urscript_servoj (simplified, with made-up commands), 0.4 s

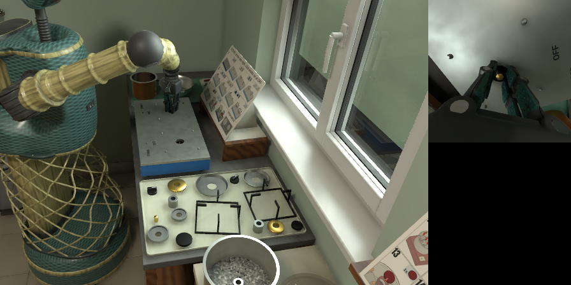R joints 119 -2 69 112 -68 -60 26, 472 257 106, -1 1 -100, -97 23 1, 22. Torso joints 554. Base. Camera 982 -1243 1006, -16 81 -57, 97 23 5
servoj([2.0729, -0.0369, 1.1997, 1.9464, -1.1848, -1.0506, 0.4458])
rq_move(205)
set_torso([0.554])
set_base([0.000, 0.000, 0.0000])

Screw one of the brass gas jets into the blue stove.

servoj([1.9751, -0.0042, 1.2749, 1.9458, -1.2705, -1.1578, -0.3868])
